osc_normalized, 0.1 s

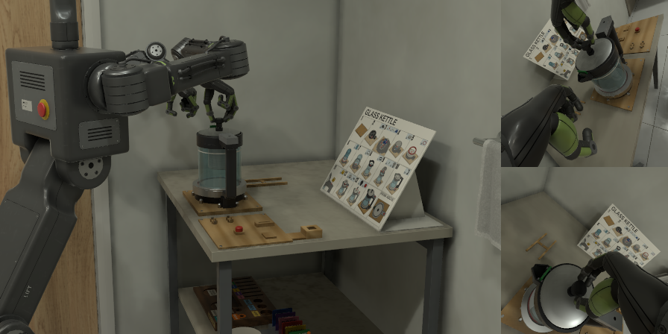R 542 51 249, -1 0 -100, 91 -42 -1, 24, tips 13 26 124, 24 66 125, 6 63 123, -10 43 56, -22 42 51. L 556 250 220, -1 2 -100, -37 93 2, 20, tips 17 -23 106, 17 -72 107, 6 -44 74, -10 -40 66, -21 -39 60. Base. Camera -841 -1546 623, 67 71 -24, 73 -69 0

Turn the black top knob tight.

[-0.002, -0.001, 0.001, 0.004, -0.003, 0.303, 0.30, 0.003, -0.010, 0.000, 0.001, 0.014, 0.000, 0.000, 0.017, 0.003, 0.002, -0.006, 0.015, -0.002, -0.003, 0.016, 0.002, -0.003, 0.000, 0.000, 0.000, 0.000, 0.58, 0.000, 0.000, 0.000, 0.000, 0.000, 0.000, 0.000, 0.000, 0.000, 0.000, 0.000, 0.000, 0.000, 0.000, 0.000, 0.000, 0.000, 0.000]
